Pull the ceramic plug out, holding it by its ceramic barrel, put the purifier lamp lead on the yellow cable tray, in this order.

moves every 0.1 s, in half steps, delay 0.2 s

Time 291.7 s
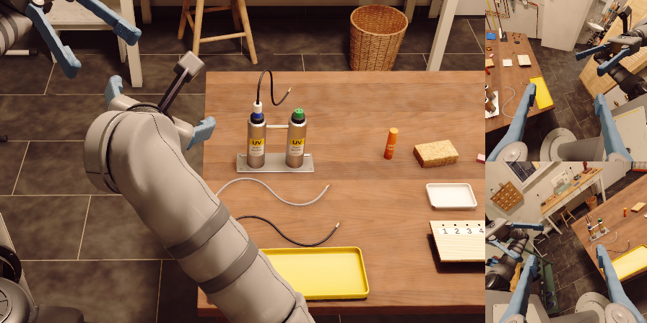C545 R472646421498550587591536481124e518674330 L449645451570550449450483415124e385676536

hold
L506508509502498501500
L514520521503496502488
L525536539505494504500
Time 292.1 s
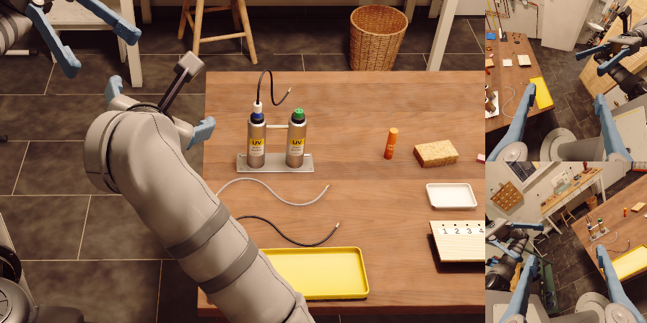C545 R472646421498550587591536481124e518674330 L449646451570550449450484415124e385676536

L536550555506490505483
L545562570507488508500
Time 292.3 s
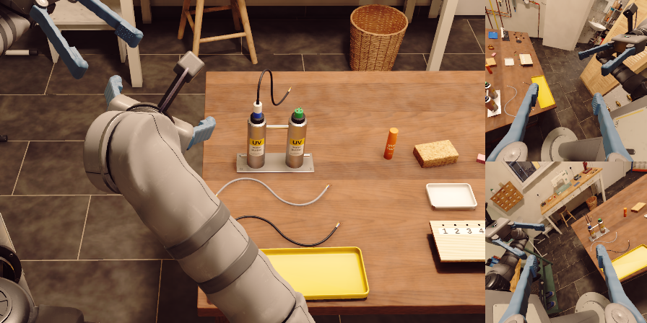C545 R472646421498550587591536481124e518674330 L451648454570551451451484414112e382678536

L552572577508486509485
L555578583508484509500
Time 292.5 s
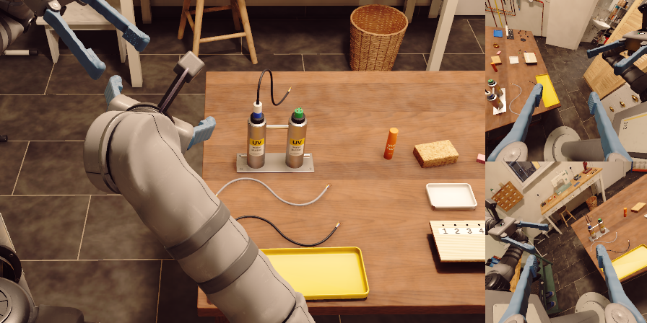C545 R472646421498550587591536481124e518674330 L455654460571554454455485412098e377681536

L556580585510482507484
L554578587511482509500
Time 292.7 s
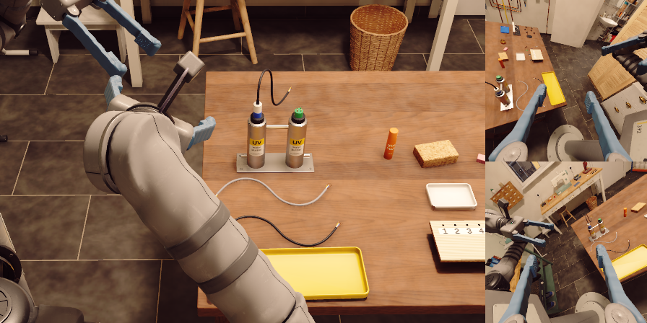C545 R472646421498550587591536481124e518674330 L460661467571557458459486410083e372683536

L556578588511484509485e478518496
L556578588511484509500
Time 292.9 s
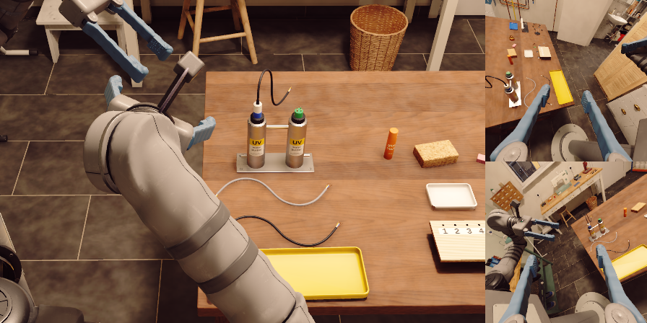C545 R472646421498550587591536481124e518674330 L465668475572560464464487408068e369685536

L557580587511484509495
L556578585511482509500
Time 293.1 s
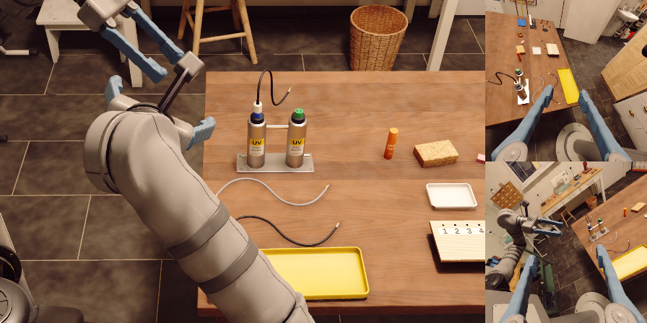C545 R472646421498550587591536481124e518674330 L470675483571563469468489406054e367687535

L556578585511482509500
L557578584510482507500
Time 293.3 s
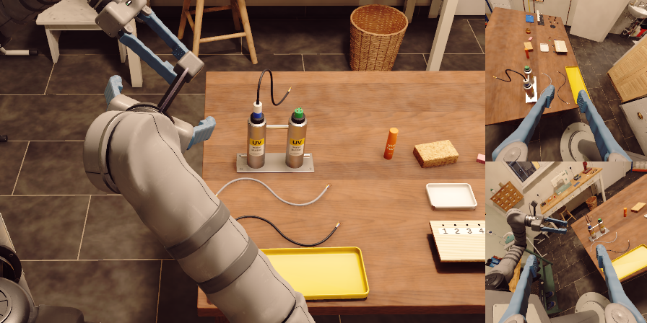C545 R472646421498550587591536481124e518674330 L475682491571565474473491404050e367688535

L560580583510482507500
L562582580511484509500
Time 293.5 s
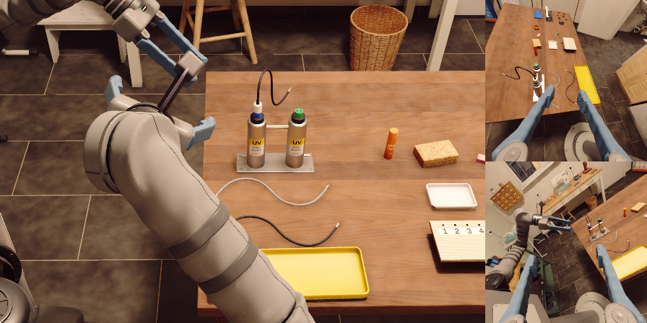C545 R472646421498550587591536481124e518674330 L481689498570568480478494403050e368689534

L562582577511484509500
L559576565510486507500
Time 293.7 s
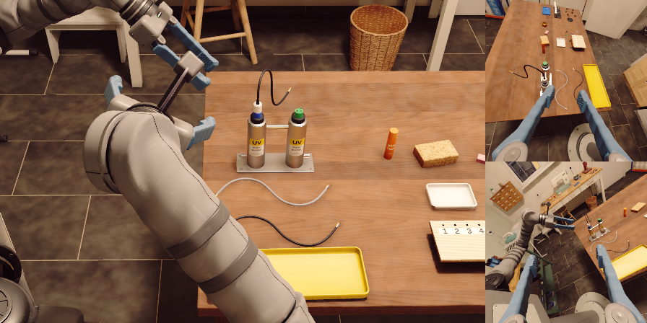C545 R472646421498550587591536481124e518674330 L486697505569570485483496402050e370691534

L556568553
L547554534504494501500
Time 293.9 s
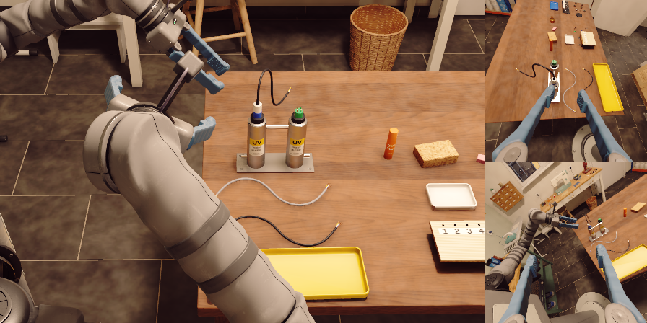C545 R472646421498550587591536481124e518674330 L491704512568573490487498401050e373693533

L538540519
L524526508
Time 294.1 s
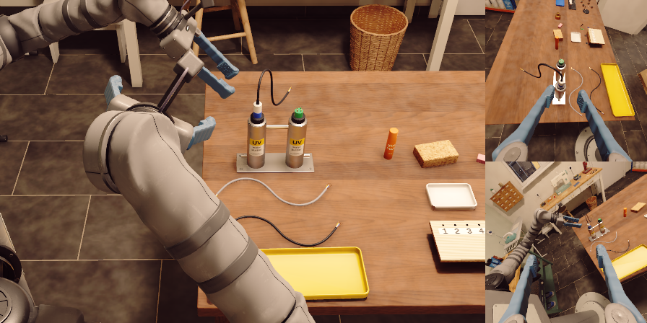C545 R472646421498550587591536481124e518674330 L496710516568573492489499401050e376695532

hold
hold
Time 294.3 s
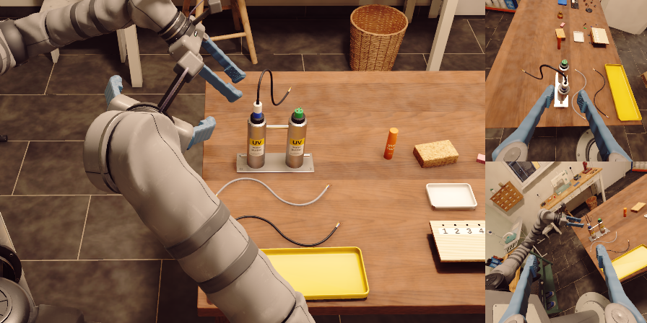C545 R472646421498550587591536481124e518674330 L499713516568573493490500401050e378696531

hold
L511512499
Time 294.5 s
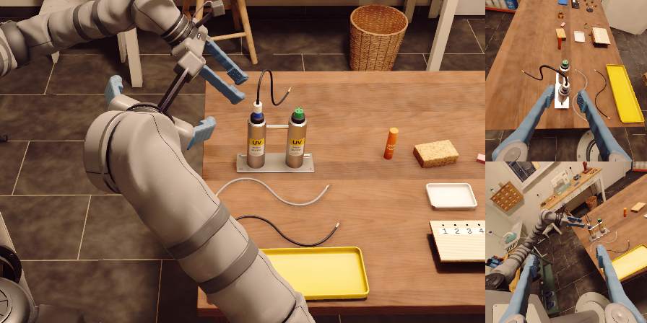C545 R472646421498550587591536481124e518674330 L499713517568573493490500401050e378697531

L523526500
L533538500e527526485
L537542498
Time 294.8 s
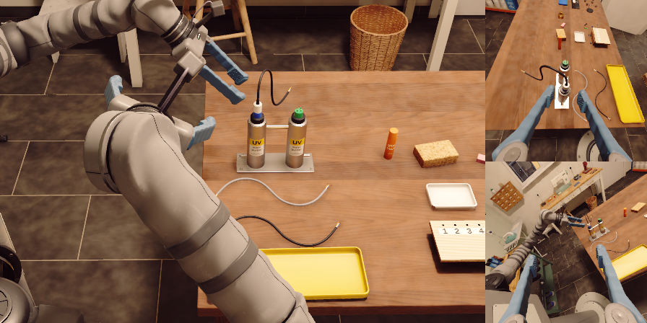C545 R472646421498550587591536481124e518674330 L500714516568573493490500401050e379698531

L535542497
L532538497
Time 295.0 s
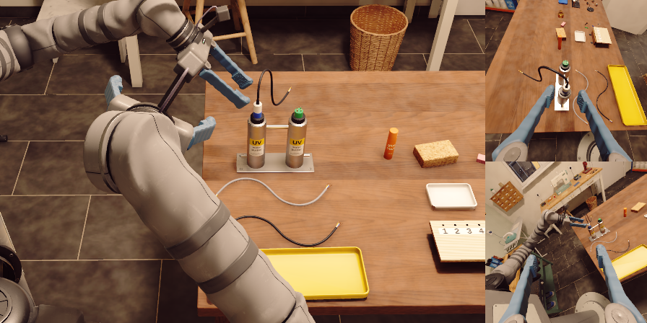C545 R472646421498550587591536481124e518674330 L503718517568573493490500401050e382700529

L526528499
L518520499
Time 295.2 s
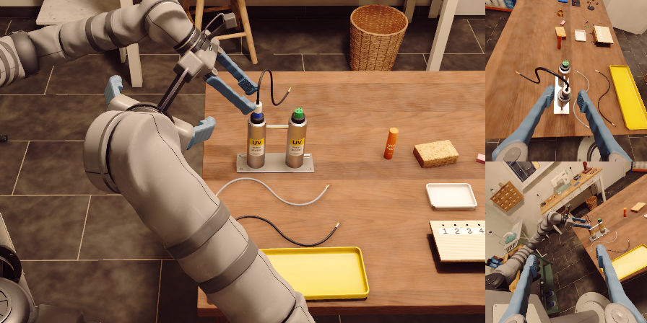C545 R472646421498550587591536481124e518674330 L506722516568573493490500401050e384702528

L510512500
hold
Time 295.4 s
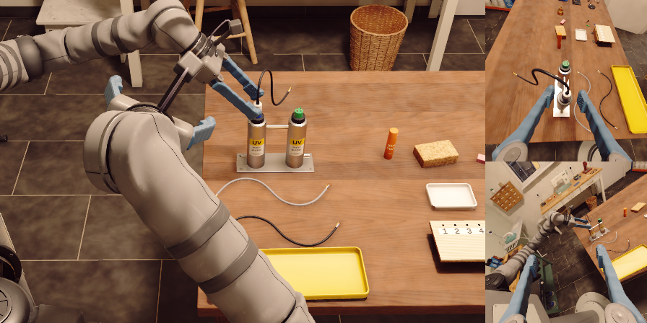C545 R472646421498550587591536481124e518674330 L509724516568573493490500401050e386703527

hold
L500500500500500500460
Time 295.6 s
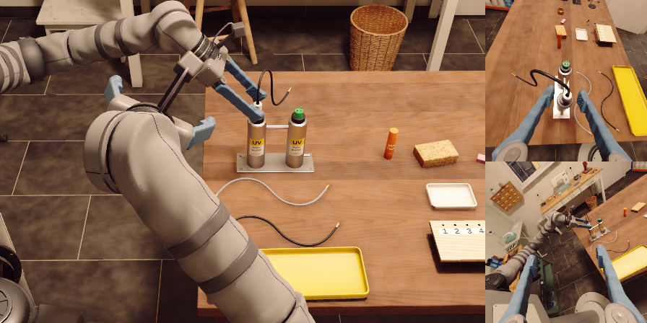C545 R472646421498550587591536481124e518674330 L509725516568573493490500401050e386704527

L500498500500500500460
L500498500500500500460
hold
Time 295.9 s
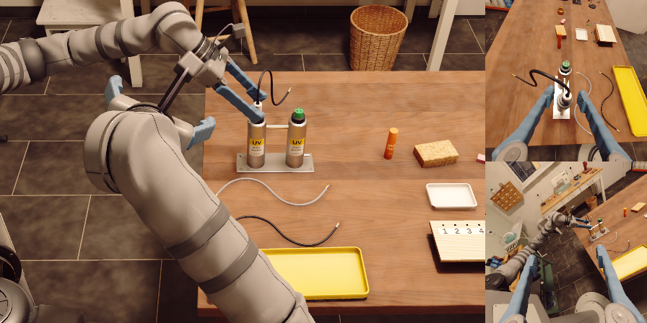C545 R472646421498550587591536481124e518674330 L510725516568573493490500401050e386704527

L500500500500500500460
L500500500500500500474
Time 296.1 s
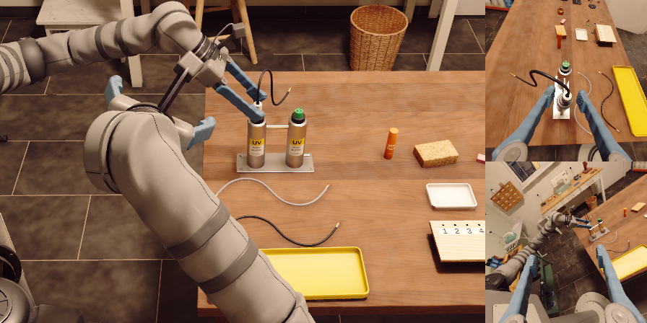C545 R472646421498550587591536481124e518674330 L510725516568573493490500401026e386703527

L500500503
hold
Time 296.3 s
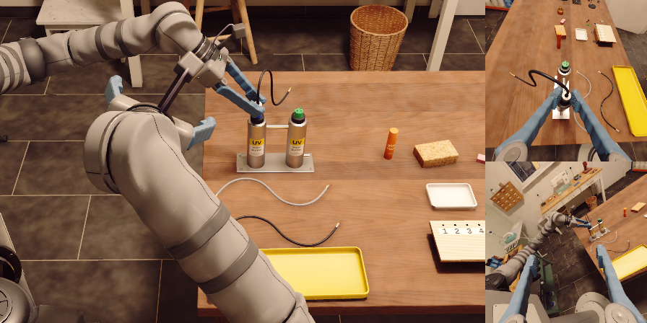C545 R472646421498550587591536481124e518674330 L510725516568573493490500401016e386703527

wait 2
L500496503
L500492503
L500486503
L500478503
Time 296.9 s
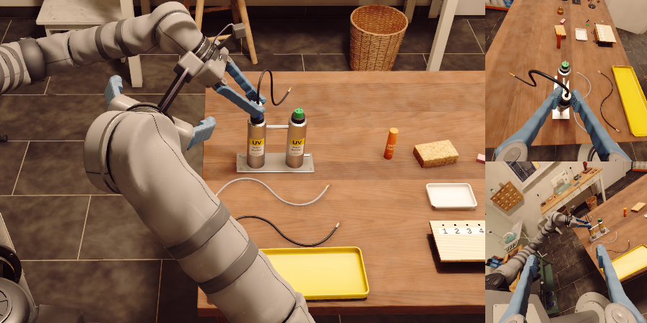C545 R472646421498550587591536481124e518674330 L510725516568573493490500401016e386703527

L500466503
L500454503
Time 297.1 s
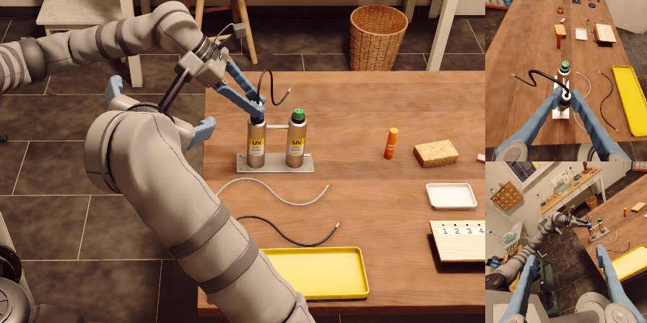C545 R472646421498550587591536481124e518674330 L510725516567574493490499401016e387703527

L500450503
L500462500
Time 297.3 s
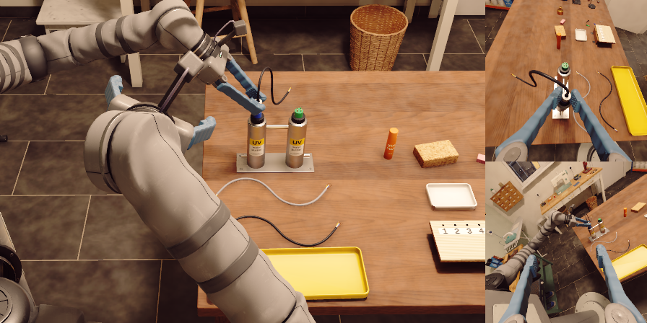C545 R471646421498550587592536481124e518674330 L510720516568573493490500401016e387701528

L498474499
L498488499
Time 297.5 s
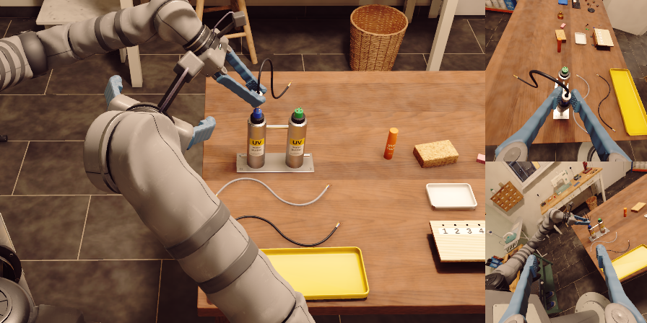C545 R472646421498550587591536481124e518674330 L510717516568573493490500401016e388699528

hold
hold
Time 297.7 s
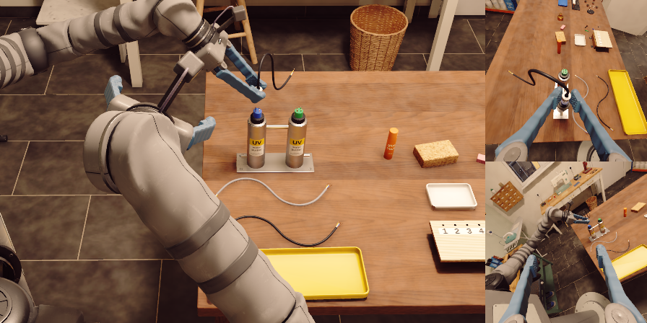C545 R472646421498550587591536481124e518674330 L510715516568573493490500401016e388698529

hold
L501484498
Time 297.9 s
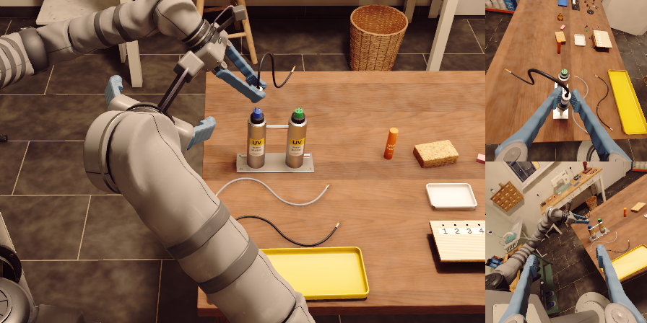C545 R472646421498550587591536481124e518674330 L510715516568573493490500401016e388698529

L500464497
L500444490
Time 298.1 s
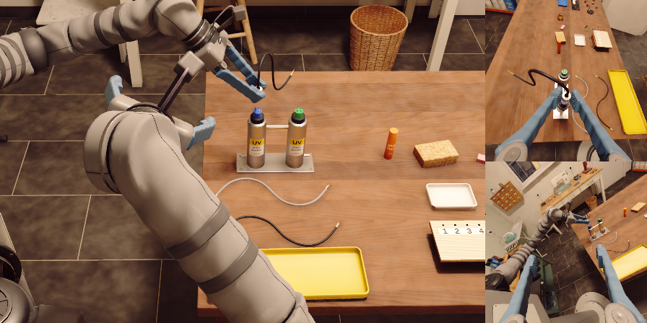C545 R472646421498550587591536481124e518674330 L510715516568573493490500401016e388698529

L497434480
L496428459500504500500
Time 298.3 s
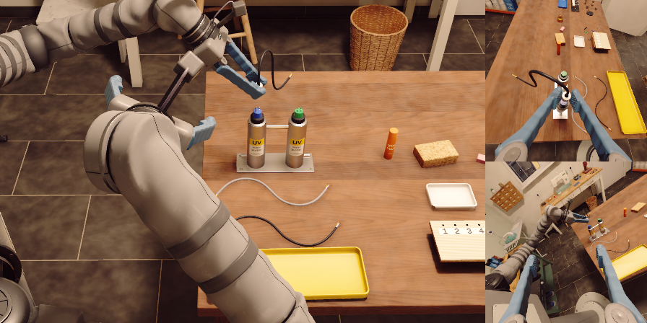C545 R472646421498550587591536481124e518674330 L510710515568573493490500401016e389696530

L496426436500512500500
L492434411500524500500
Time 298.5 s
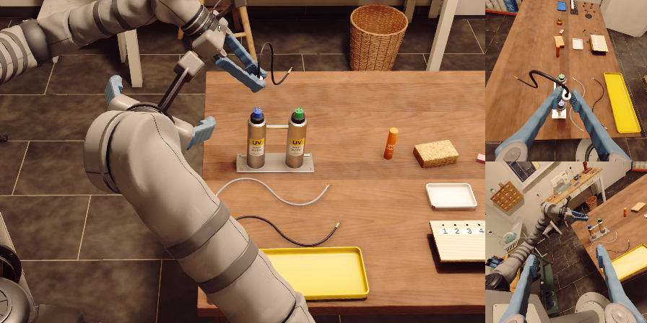C545 R472646421498550587591536481124e518674330 L509703512568573493489500401016e391693530

L491448393500536500500e535484494
L488468380499542502500
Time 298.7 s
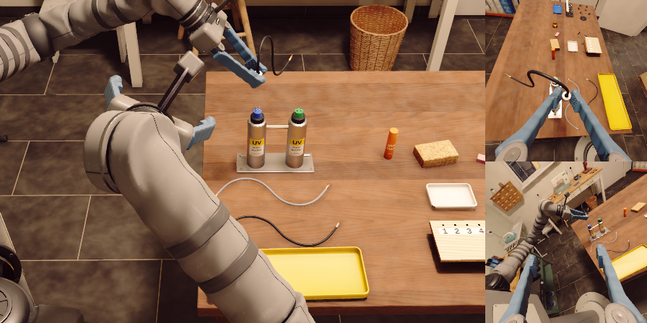C545 R472646421498550587591536481124e518674330 L509697505567573489484500401016e394690531

L488482375499544502500
L487492372499544502500
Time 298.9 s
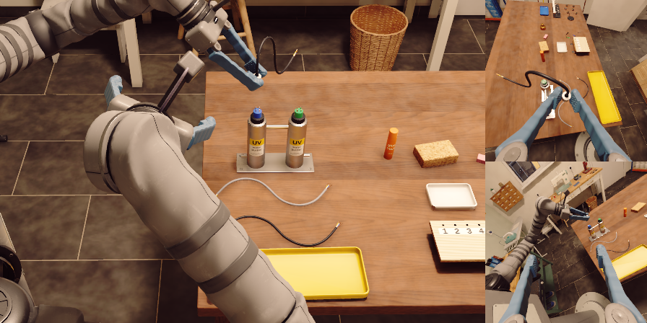C545 R472646421498550587591536481124e518674330 L508694494565573481471500404016e397689530

L487498369498544499500
L487504372498544499500
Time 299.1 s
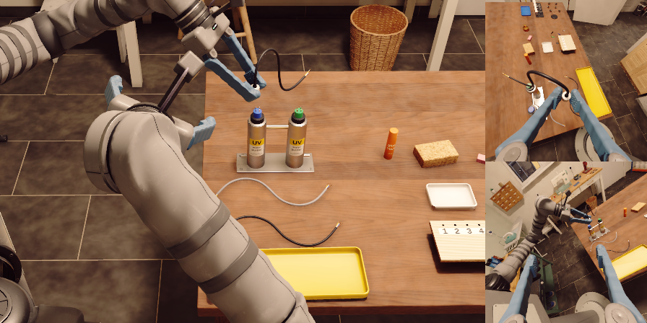C545 R472646421498550587591536481124e518674330 L506693483562574472458500409016e400689528

L487510372498544499500
L486524376500544500500e547522468
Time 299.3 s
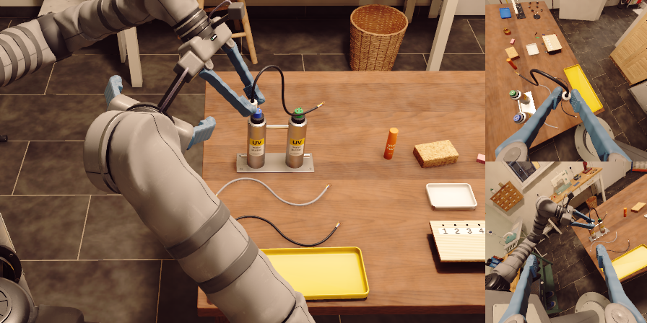C545 R472646421498550587591536481124e518674330 L505693471558573464447500415016e404689527

L487540382500544500500
L488566397499544502500
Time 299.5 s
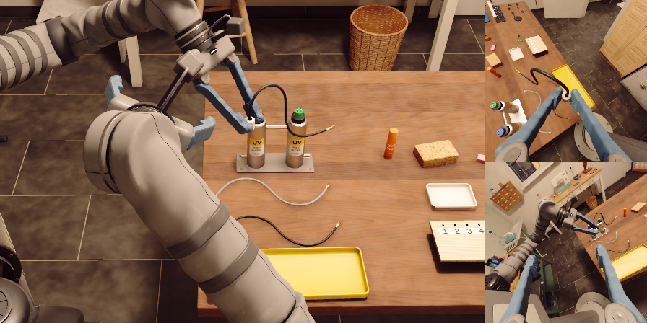C545 R472646421498550587591536481124e518674330 L504694460552573456435500424016e408691524

L490584414499544502500
L492600438497542500500
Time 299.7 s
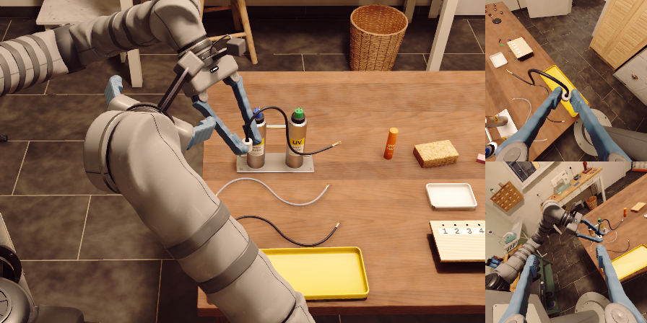C545 R472646421498550587591536481124e518674330 L503699450545573450426500433016e412694521

L493606457498540499500
L494604478498534499500
